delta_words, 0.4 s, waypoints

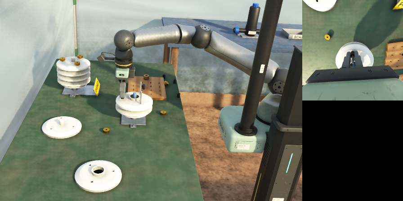R -73 657 1274, 0 100 0, 3 0 100, 12. Base. Camera 774, 3 47 88, 100 -6 0

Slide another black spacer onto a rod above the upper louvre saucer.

R open 14 B500500500
